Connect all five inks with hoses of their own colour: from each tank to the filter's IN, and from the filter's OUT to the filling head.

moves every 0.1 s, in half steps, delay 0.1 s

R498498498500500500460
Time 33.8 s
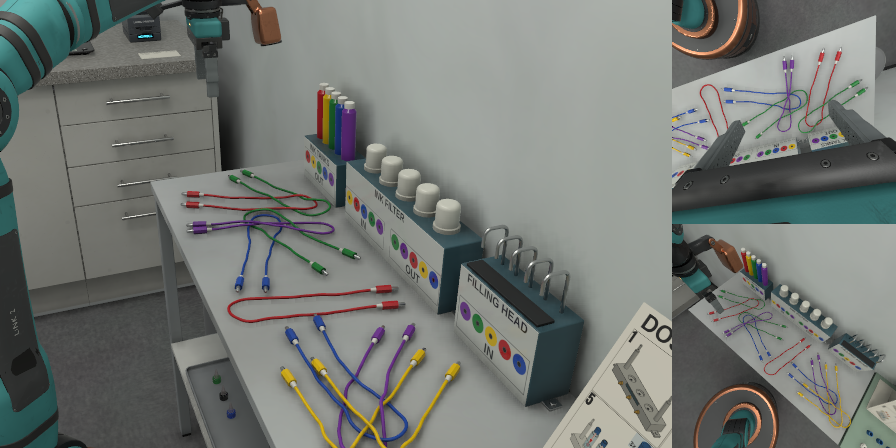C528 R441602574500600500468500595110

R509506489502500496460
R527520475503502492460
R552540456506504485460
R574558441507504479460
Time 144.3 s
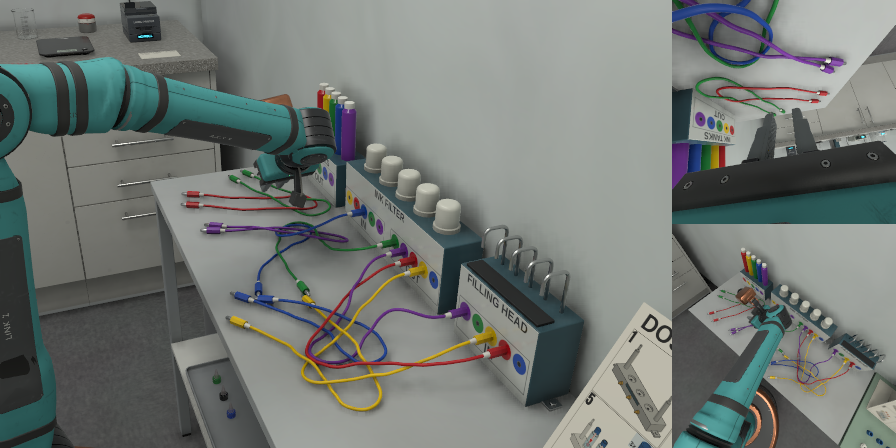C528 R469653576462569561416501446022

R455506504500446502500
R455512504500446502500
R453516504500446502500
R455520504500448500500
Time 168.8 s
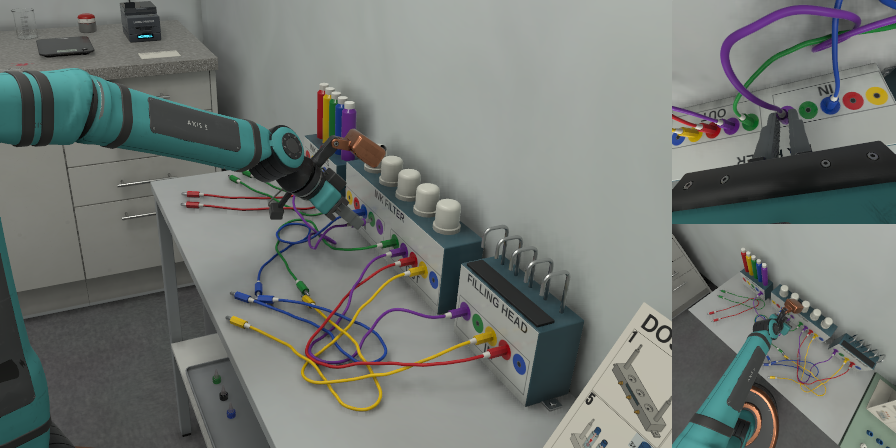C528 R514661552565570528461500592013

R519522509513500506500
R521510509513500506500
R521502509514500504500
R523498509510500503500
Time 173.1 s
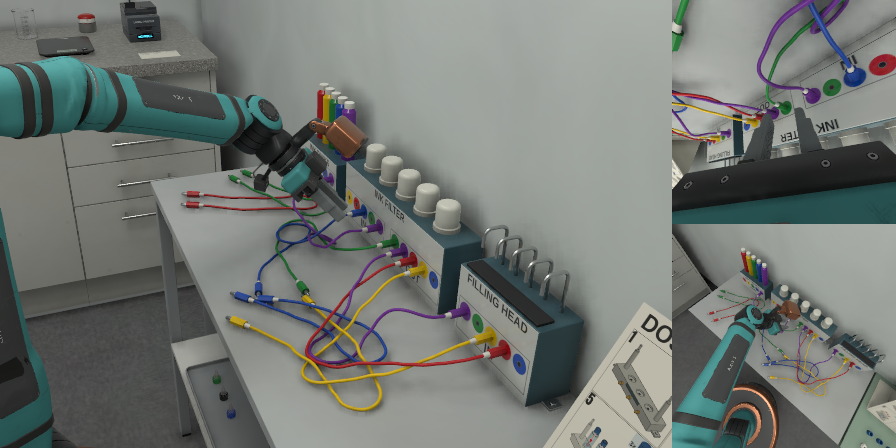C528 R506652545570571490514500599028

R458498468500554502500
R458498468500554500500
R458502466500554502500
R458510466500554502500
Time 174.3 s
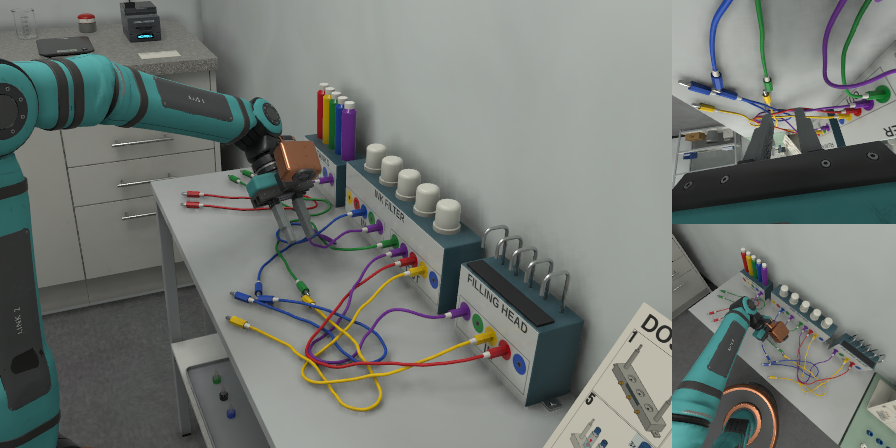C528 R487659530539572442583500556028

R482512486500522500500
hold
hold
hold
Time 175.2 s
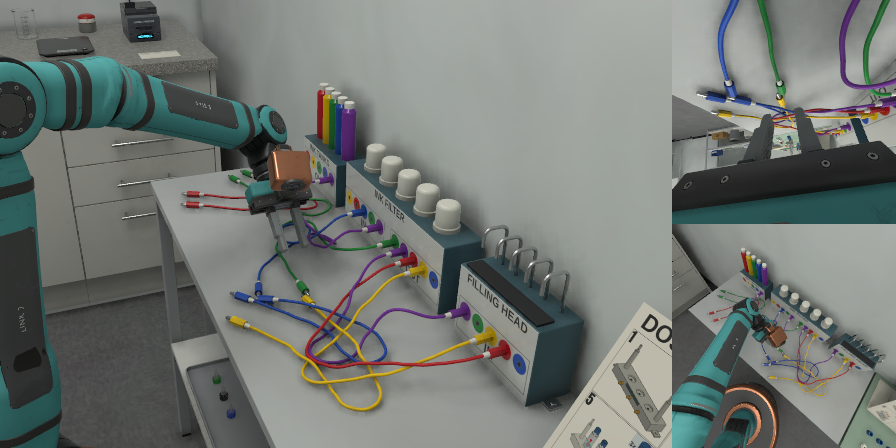C528 R485663528531572438589500545028

R517566460
R512556469
R506544483
R503532490
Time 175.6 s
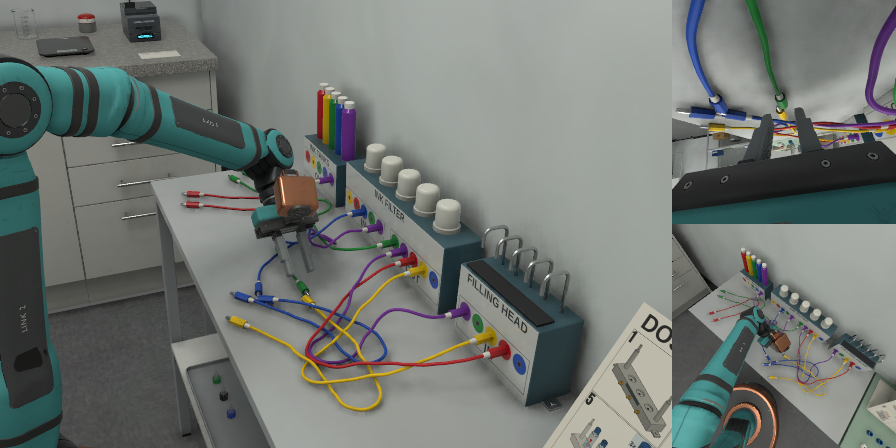C528 R488672522531571437590500544028

R501524494
R501514496
hold
R498502498
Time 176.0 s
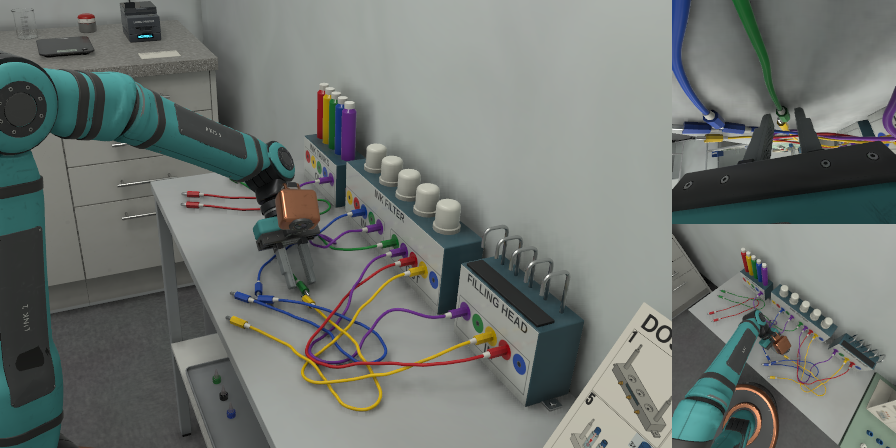C528 R489677521531571437590500544028

R498500498
R498500498500500500471
hold
hold
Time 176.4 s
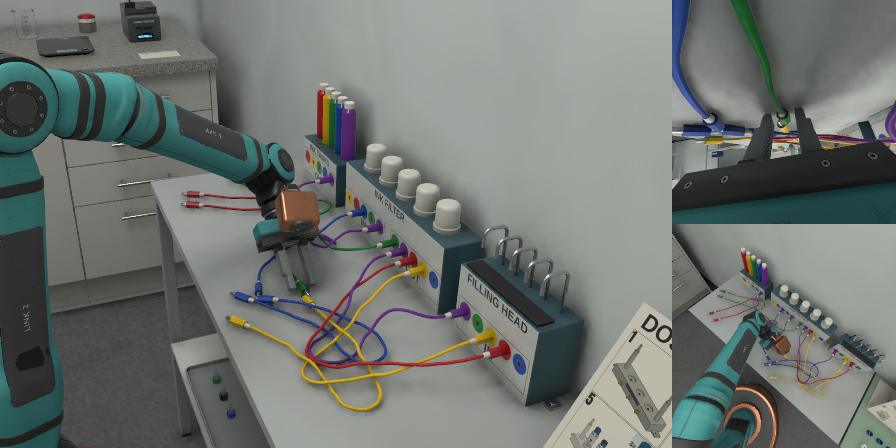C528 R489678521531571437590500544020

hold
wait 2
R487474504500506500500
R470450510500514500500
R441434517500526500500
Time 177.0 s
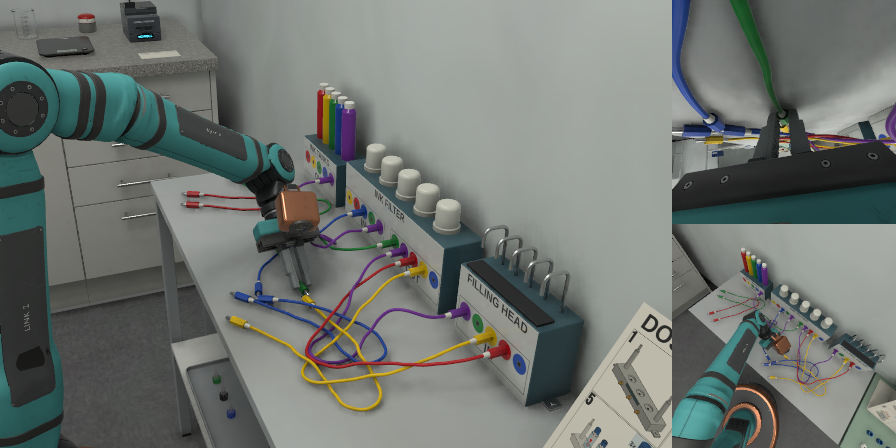C528 R488678521531571437590500544013

R415432521500538500500
R394448523500546500500
R386464528500552502500
R383490533500554502500
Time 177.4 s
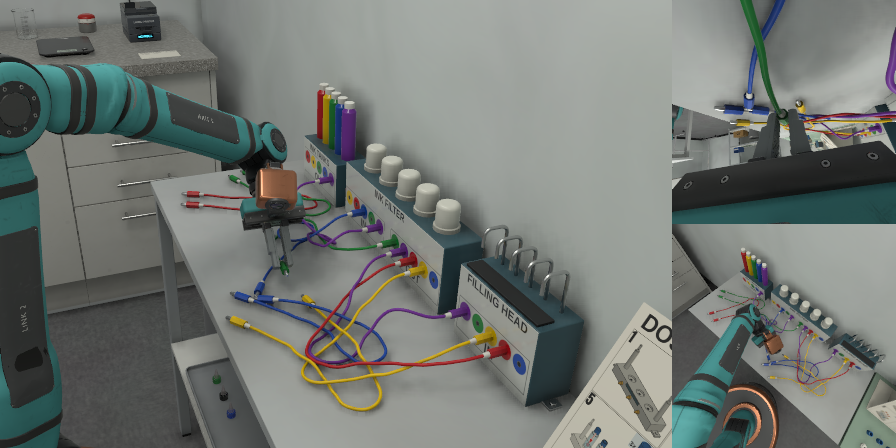C528 R478668524521571433596499529013

R388510540500554502500
R406530540500548502500
R429540535500538502500
R455544524500526502500
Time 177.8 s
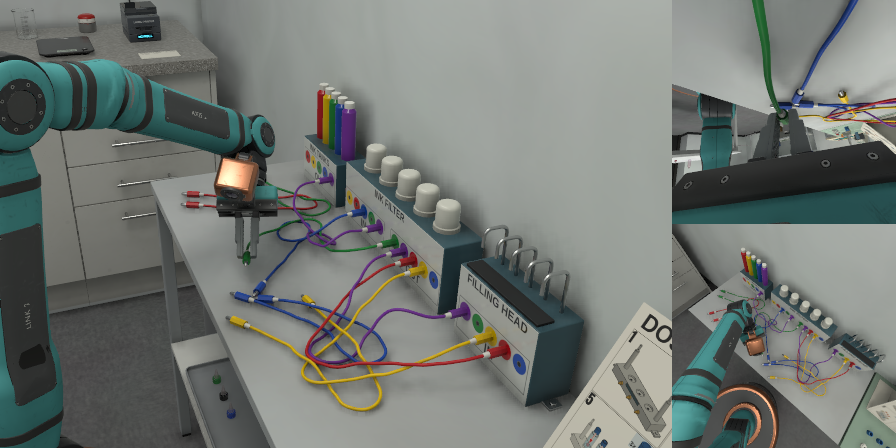C528 R461668530502571430600499502013

R474544517500516502500
R487538510502510500500
R493530505502506500513
R496518501
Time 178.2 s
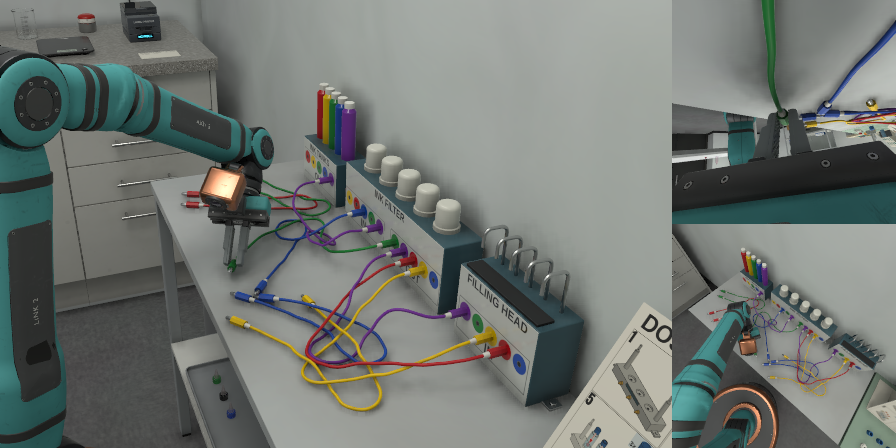C528 R455675533493571430600500490013

hold
hold
hold
hold
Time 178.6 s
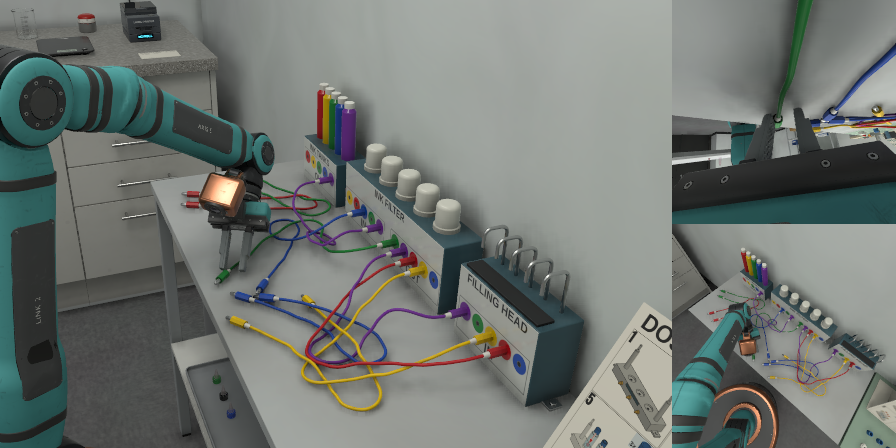C528 R455677534492571430599500489026

R502476496500498500500
R509452493500494500500
R526428487498484500500
R543418479498476500500
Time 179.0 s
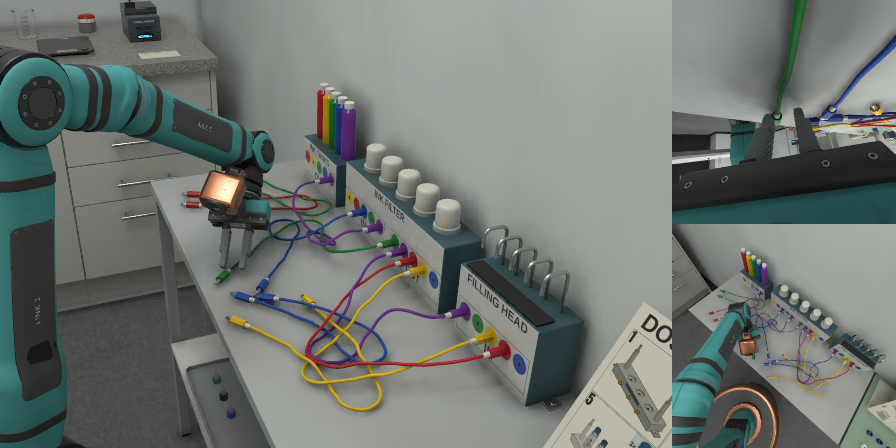C528 R455675534492571430599500490026

R554428475496470499500
R556444473496470499500
R547462478496472499500
R537474483498478500500
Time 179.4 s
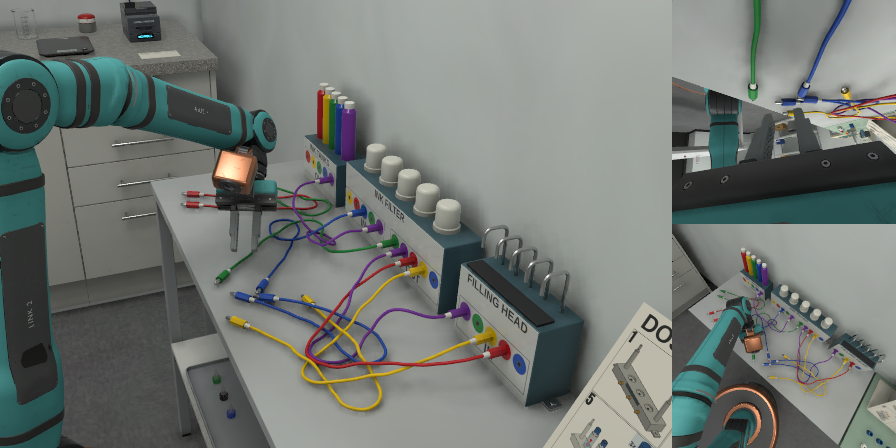C528 R462664531502570429600501503026

R522484487
R511490491
R505494495500496498500
hold
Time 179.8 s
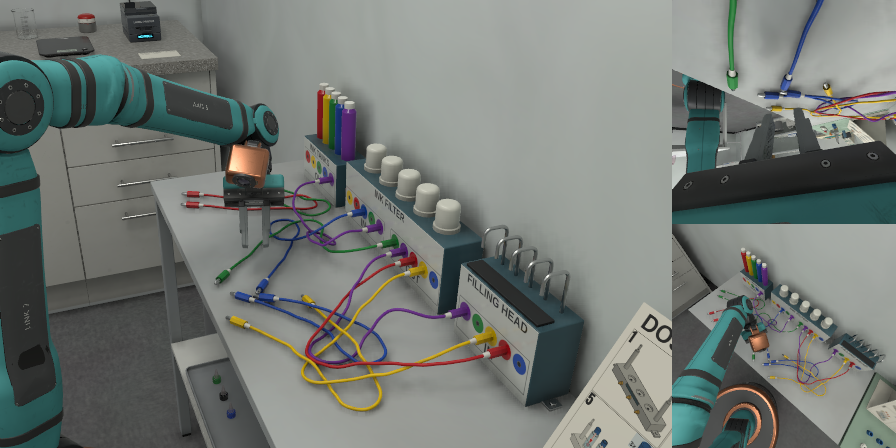C528 R467661529508570429599501512026

hold
R498498498
R500498500500502500503
R506498501506516501500
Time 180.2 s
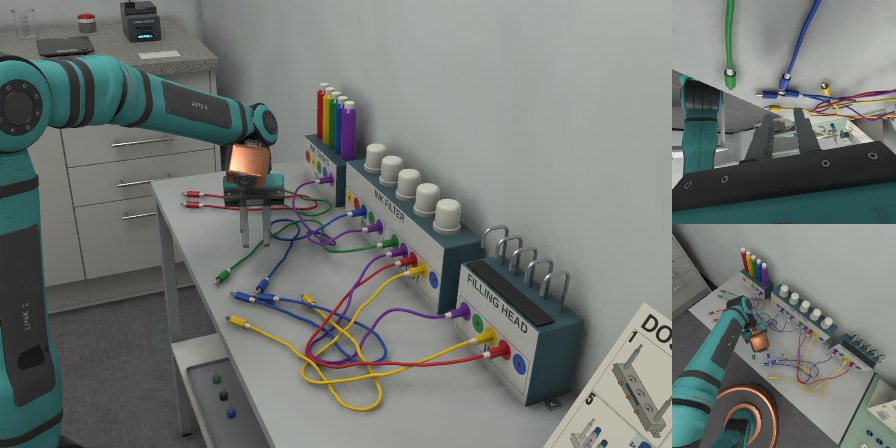C528 R467661528510570429599500513026

R512498504512530502500
R518500504516542500500
R520498505518546498500
R520498505516544498500
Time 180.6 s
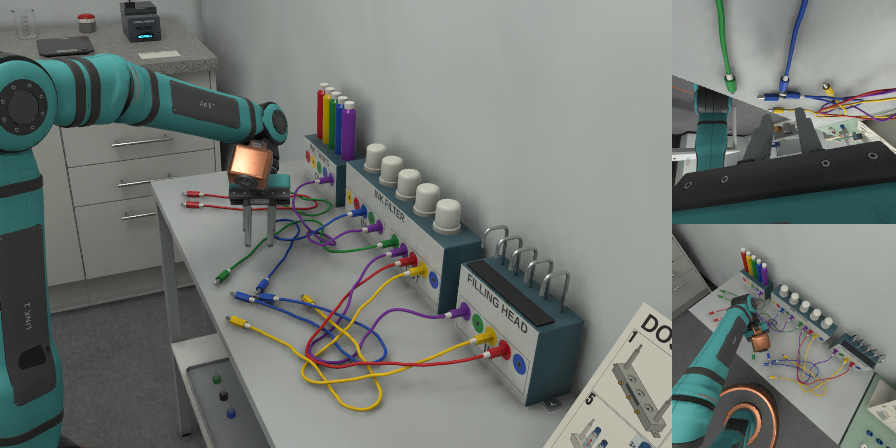C528 R469661529501573431600500502029

R518498504516540498500
R514498504512532498500
R510498503510524497500
R506498501506516499500
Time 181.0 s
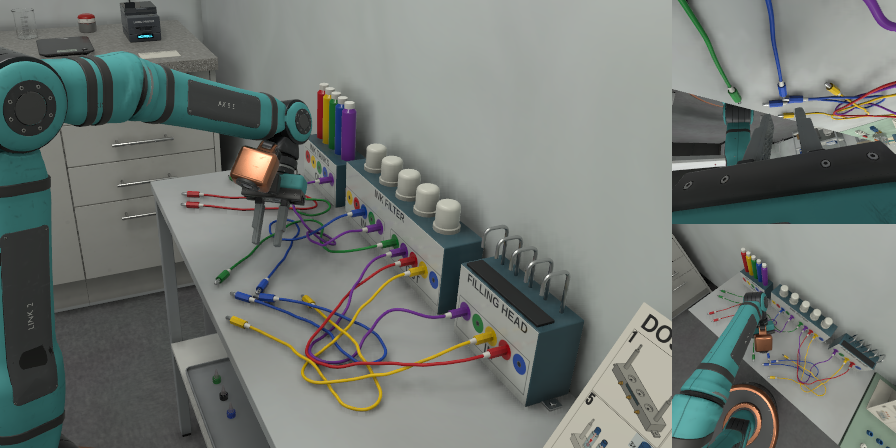C528 R472661530487578439598500480029

hold
hold
hold
hold
